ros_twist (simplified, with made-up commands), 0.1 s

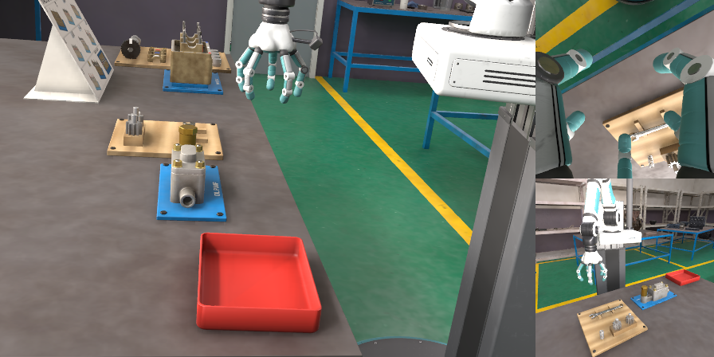R 453 -192 133, 0 0 -100, 94 34 -1, 108, tips 0 -67 147, 58 -19 147, 35 48 147, -35 48 147, -58 -19 147. Camera 346 1198 441, 6 -94 -35, -99 -10 9

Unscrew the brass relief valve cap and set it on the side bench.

twist: {linear: {x: 0.045, y: 0.086, z: 0.011}, angular: {x: -0.04, y: -0.06, z: -1.23}}
gripper: {position: 0.091}
thumb: {thumb_x: 0.000, thumb_y: 0.024, thumb_z: 0.000}
index: {index_x: -0.028, index_y: 0.019, index_z: 0.000}
middle: {middle_x: -0.021, middle_y: -0.026, middle_z: 0.000}
ring: {ring_x: 0.020, ring_y: -0.026, ring_z: 0.000}
little: {little_x: 0.028, little_y: 0.009, little_z: 0.000}
